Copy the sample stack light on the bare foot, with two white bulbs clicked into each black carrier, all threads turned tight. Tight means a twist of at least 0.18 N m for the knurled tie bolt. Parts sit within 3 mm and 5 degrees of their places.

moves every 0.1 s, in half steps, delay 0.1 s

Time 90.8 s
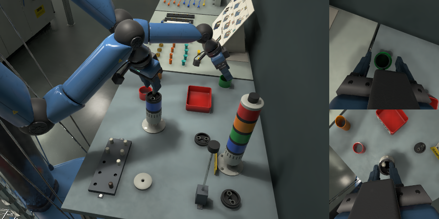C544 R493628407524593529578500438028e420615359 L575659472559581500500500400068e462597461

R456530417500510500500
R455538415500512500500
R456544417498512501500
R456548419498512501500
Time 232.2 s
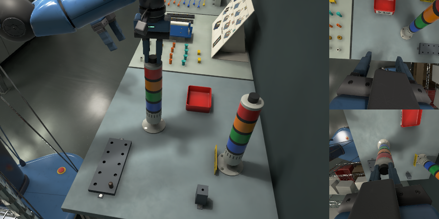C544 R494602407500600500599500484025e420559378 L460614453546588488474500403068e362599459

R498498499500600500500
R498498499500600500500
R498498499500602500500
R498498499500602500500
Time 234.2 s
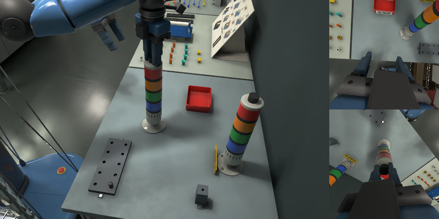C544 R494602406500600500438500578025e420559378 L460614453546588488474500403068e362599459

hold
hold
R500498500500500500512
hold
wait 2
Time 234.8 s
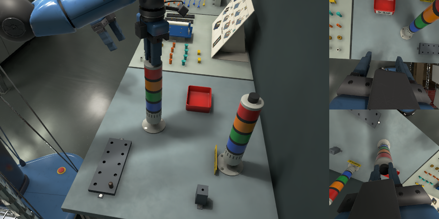C544 R494602406500600500446500584025e420559378 L460614453546588488474500403068e362599459

hold
hold
R498500501500492500500
R498500501500456500500
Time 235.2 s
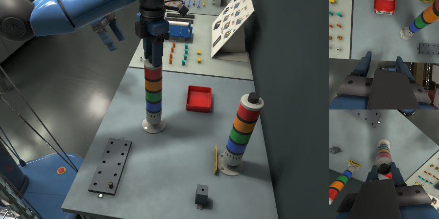C544 R494602406500600500446500584037e421559378 L460614453546588488474500403068e362599459

R500498500500418500500
R500498500500402500500
R500500500500398500500
R498500499500398500500
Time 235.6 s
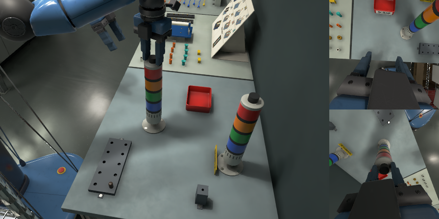C544 R494602406500600500411500546037e421559378 L460614453546588488474500403068e362599459

R498500499500400500500
R500500500500398500500
R500500500500398500500
R500498500500398500500
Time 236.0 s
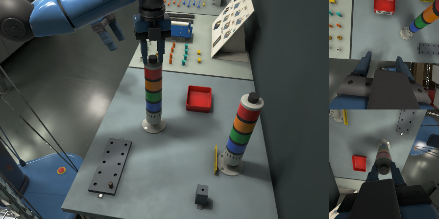C544 R494602406500600500405500469037e420559378 L460614453546588488474500403068e362599459

R500498500500400500500
R500498500500400500500
R500500500500398500500
R500500500500398500500
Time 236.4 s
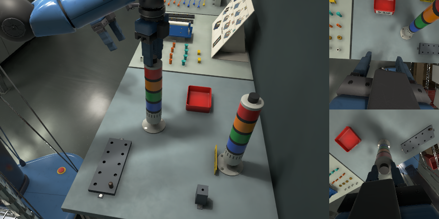C544 R494602406500600500454500411037e420559378 L460614453546588488474500403068e362599459

R500500500500398500500
R500498500500400500500
R498498501500400500500
R498500501500398500500
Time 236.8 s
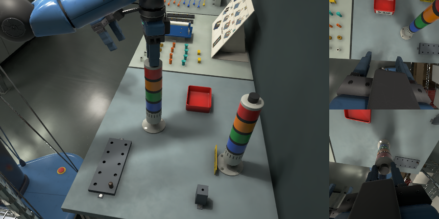C544 R494602406500600500530500405037e420559378 L460614453546588488474500403068e362599459

R500500500500398500500
R499500498500400500500
R499500498500400500500
R500500500499398498500
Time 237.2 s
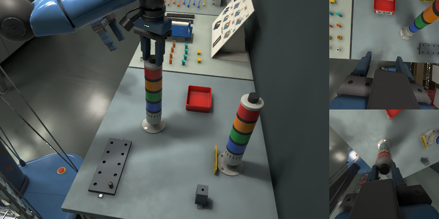C544 R494602406500600500588500453037e421559378 L460614453546588488474500403068e362599459

R500498500499398498500
R498498501500400500500
R498498501500398500500
R500500500500398500500
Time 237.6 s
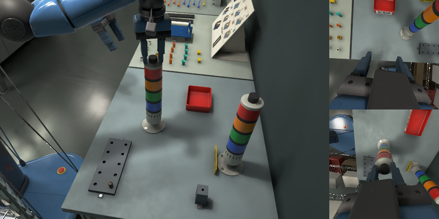C544 R494602406500600500596500529037e420559378 L460614453546588488474500403068e362599459

R500500500500400500500
R500500500500400500500
R500500500499398498500
R500498500499398498500
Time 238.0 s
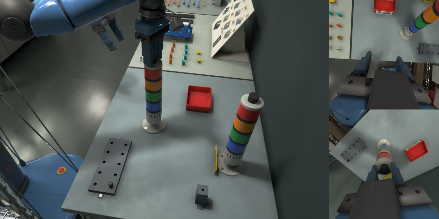C544 R494602406500600500548500588037e421559378 L460614453546588488474500403068e362599459

R498498501500406500500
R500500500500442500500
R500500500500480500500
hold
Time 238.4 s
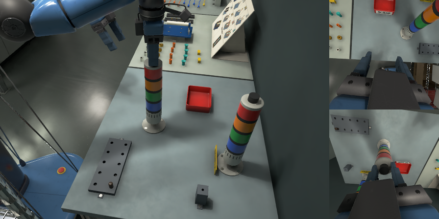C544 R494602406500600500485500599037e420559378 L460614453546588488474500403068e362599459

hold
R500500500500502500463
hold
hold
hold
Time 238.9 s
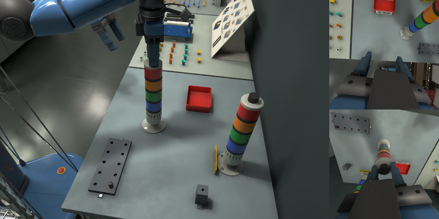C544 R494602406500600500484500599033e420559378 L460614453546588488474500403068e362599459

hold
hold
R498498501500506500500
R498498501500542500500
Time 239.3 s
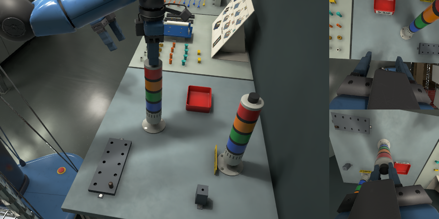C544 R494602406500600500485500599025e420559378 L460614453546588488474500403068e362599459

R498498501500582500500
R498498501500598500500
R498498501500600500500
R498498501500602500500
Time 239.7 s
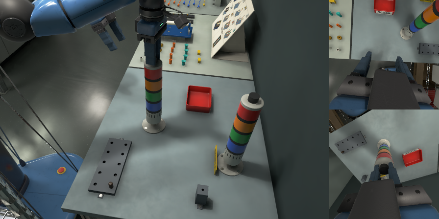C544 R494602406500600500544500590025e420559378 L460614453546588488474500403068e362599459

R498498501500602500500
R498498501500602500500
R498498501500602500500
R498498501500602500500
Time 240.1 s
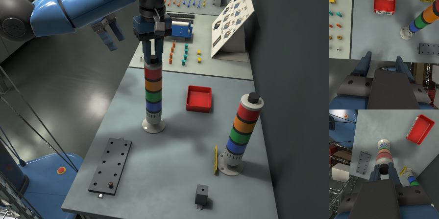C544 R494602406500600500595500532025e420559378 L460614453546588488474500403068e362599459

R498498501500600500500
R498498501500600500500
R498498501500602500500
R498498501500602500500
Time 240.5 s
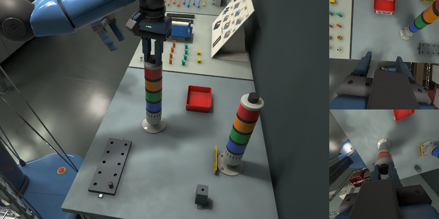C544 R494602406500600500590500456025e420559378 L460614453546588488474500403068e362599459

R498498501500602500500
R498498501500602500500
R498498501500602500500
R498498501500600500500
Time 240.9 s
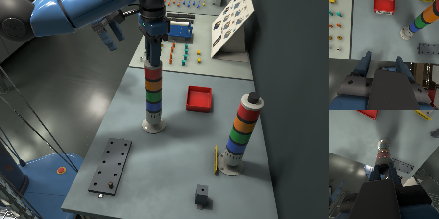C544 R494602406500600500532500405025e420559378 L460614453546588488474500403068e362599459

R498498501500600500500
R498498501500602500500
R498498501500602500500
R498498501500602500500
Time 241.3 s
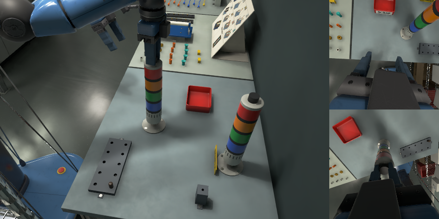C544 R494602406500600500457500410025e420559378 L460614453546588488474500403068e362599459

R498498501500602500500
R498498501500602500500
R498498501500600500500
R498498501500600500500
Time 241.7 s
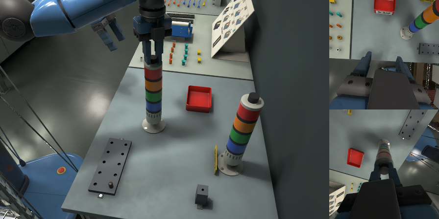C544 R494602406500600500406500467025e420559378 L460614453546588488474500403068e362599459

R498498501500602500500
R498498501500602500500
R498498501500602500500
R498498501500602500500
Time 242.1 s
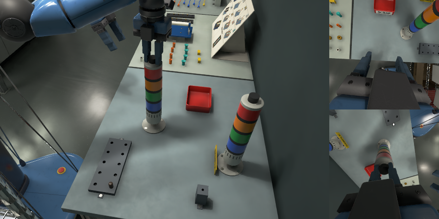C544 R494602406500600500410500543025e420559378 L460614453546588488474500403068e362599459

R498496501500594500500
R498496501500558500500
hold
hold
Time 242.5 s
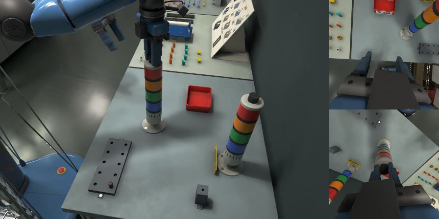C544 R494602406500600500446500584025e420559378 L460614453546588488474500403068e362599459

R498496501500500500500
R498496501500500500512
hold
hold
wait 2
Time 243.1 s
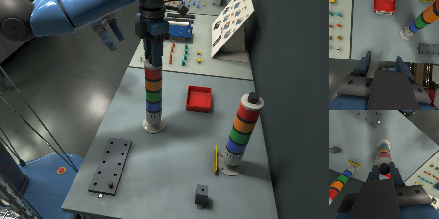C544 R494602407500600500446500584037e420559378 L460614453546588488474500403068e362599459

hold
R501502498500494500500
R501502498500458500500
R500500500500418500500
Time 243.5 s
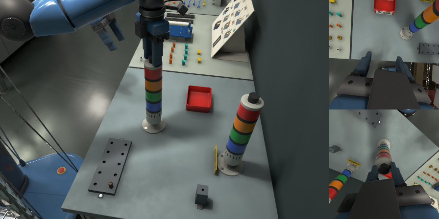C544 R494602406500600500440500580037e420559378 L460614453546588488474500403068e361599459

R498498501500402500500
R498498501500398500500
R498500501500398500500
R500500500500400500500
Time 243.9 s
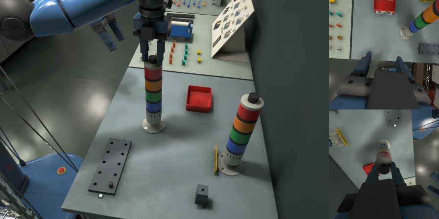C544 R494602406500600500402500518037e420559378 L460614453546588488474500403068e362599459

R500500500500398500500
R500500500500398500500
R500500500500398500500
R499498498500398500500
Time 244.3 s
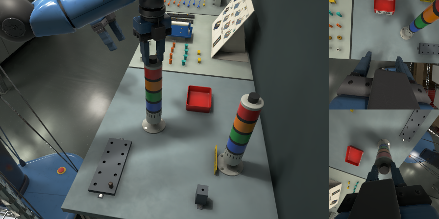C544 R494602407500600500418500443037e420559378 L460614453546588488474500403068e362599459

R499498498500400500500
R500500500500400500500
R500500500500398500500
R500498500500398500500
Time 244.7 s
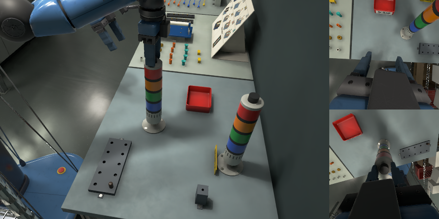C544 R494602406500600500481500402037e420559378 L460614453546588488474500403068e362599459

R498498501500400500500
R498500501500400500500
R500500500500398500500
R500500500500398500500
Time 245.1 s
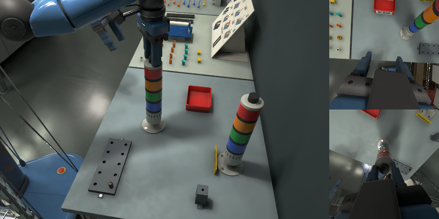C544 R494602406500600500556500417037e420559378 L460614453546588488474500403068e362599459

R500498500500400500500
R500500500499400498500
R500500500499398498500
R498500501500398500500
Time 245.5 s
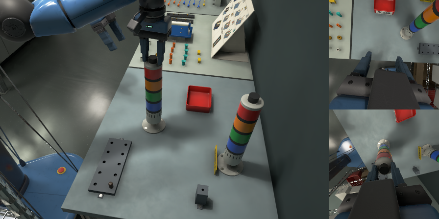C544 R494602406500600500598500480037e420559378 L460614453546588488474500403068e362599459

R498498501500398500500
R499498498500398500500
R499500498500400500500
R500500500500400500500
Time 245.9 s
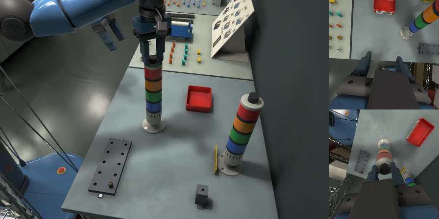C544 R494602406500600500583500555037e420559378 L460614453546588488474500403068e362599459

R500500500500398500500
R500498500499398498500
R500498500499400498500
R498500501500406500500
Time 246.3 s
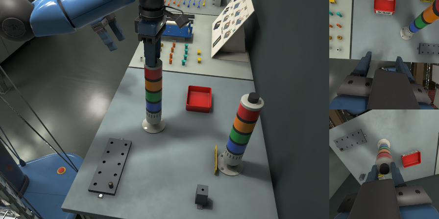C544 R494602406500600500520500598037e420559378 L460614453546588488474500403068e362599459

R500500500500442500500
hold
R500498500500498500500
hold
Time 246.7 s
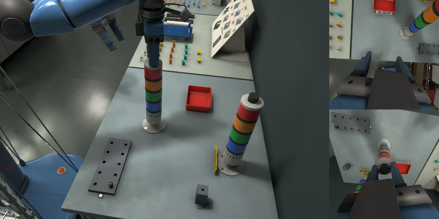C544 R494602406500600500485500599037e420559378 L460614453546588488474500403068e362599459

R498500501500500500463
hold
hold
hold
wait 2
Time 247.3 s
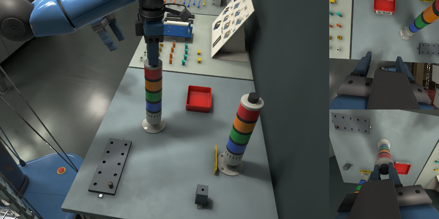C544 R494602406500600500485500599025e420559378 L460614453546588488474500403068e362599459

R500498500500508500500
R500498500500544500500
R500498500502580499500
R500498500502598499500
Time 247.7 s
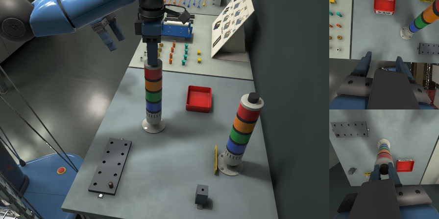C544 R494602406500600500508500600025e420559378 L460614453546588488474500403068e362599459

R500498500502602499500
R500498500502600499500
R500498500502600499500
R499500498500604500500
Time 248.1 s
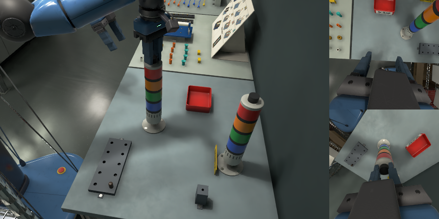C544 R494602407500600500575500567025e420559378 L460614453546588488474500403068e362599459

R499500498500604500500
R498500501500604500500
R498500501501606502500
R499500498501604502500
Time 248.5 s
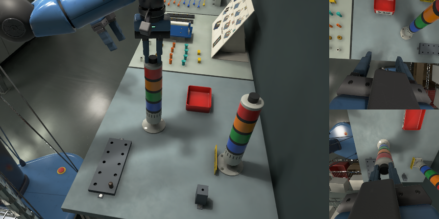C544 R494602407500600500600500495026e420559378 L460614453546588488474500403068e362599459

R499500498500604500500
R498500499500604500500
R498500501500604500500
R500500500500606500500
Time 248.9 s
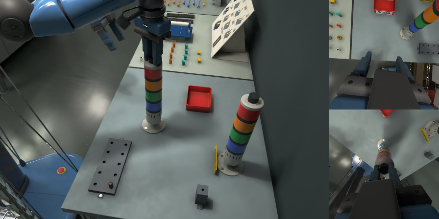C544 R494602406500600500568500426026e420559378 L460614453546588488474500403068e362599459

R500498500500606500500
R500498500500604500500
R500498500500604500500
R500498500500604500500
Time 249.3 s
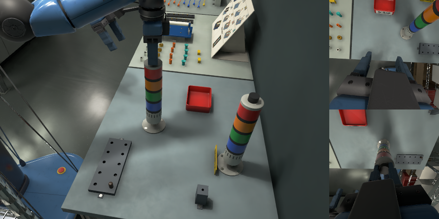C544 R494602406500600500496500400026e420559378 L460614453546588488474500403068e362599459

R500500500500604500500
R500500500500604500500
R500500500500606500500
R500500500500606500500
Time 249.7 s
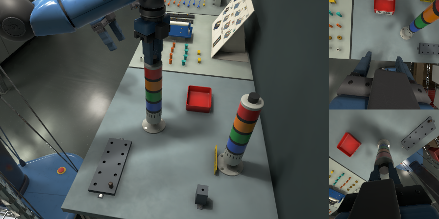C544 R494602406500600500427500432026e421559378 L460614453546588488474500403068e362599459

R499500498500604500500
R499498498500604500500
R498498501500604500500
R498500501500604500500
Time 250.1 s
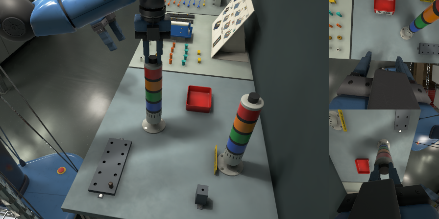C544 R494602406500600500400500503026e421559378 L460614453546588488474500403068e362599459

R500500500500606500500
R498500499500606500500
R498498501500596500500
R498498501500560500500
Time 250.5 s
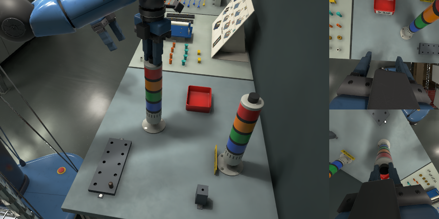C544 R494602406500600500431500572025e420559378 L460614453546588488474500403068e362599459

R500500500500522500500
hold
R500500500500504500500
hold
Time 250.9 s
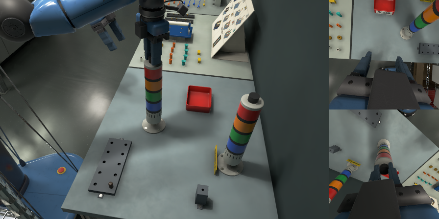C544 R494602406500600500444500583025e420559378 L460614453546588488474500403068e362599459

R500500500500504500512
hold
hold
hold
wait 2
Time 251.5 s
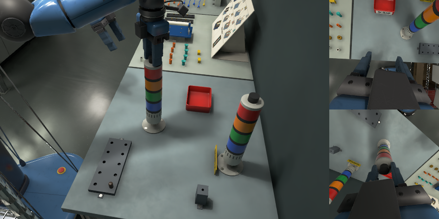C544 R494602406500600500445500584037e420559378 L460614453546588488474500403068e362599459

R498498501500492500500
R498498501500456500500
R500500500500416500500
R500500500500400500500
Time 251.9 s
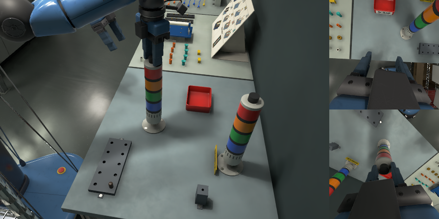C544 R494602406500600500434500575037e420559378 L460614453546588488474500403068e362599459

R500498500500398500500
R500498500500396500500
R500500500500396500500
R500500500500396500500
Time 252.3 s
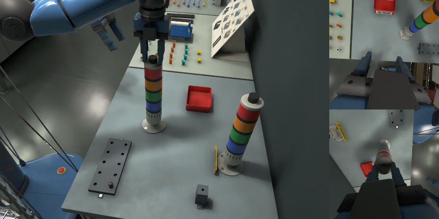C544 R494602406500600500400500506037e421559378 L460614453546588488474500403068e362599459

R498500499500404500500
R498498499500440500500
R500500500
hold
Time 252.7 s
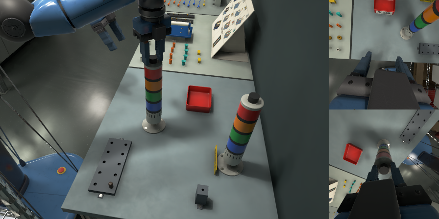C544 R493602406500600500417500444037e420559378 L460614453546588488474500403068e362599459

hold
R500498500500500500463
hold
hold
hold
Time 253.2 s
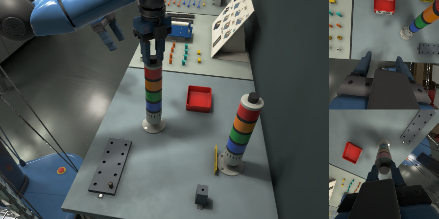C544 R494602406500600500418500443037e421559378 L460614453546588488474500403068e362599459

hold
hold
R498500501500502500500
R498500501500516500500
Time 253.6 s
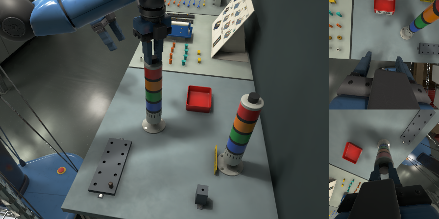C544 R494602406500600500418500443025e421559378 L460614453546588488474500403068e362599459

R498500501500530500500
R499500498500538500500
R499500498500540500500
R499500498500540500500
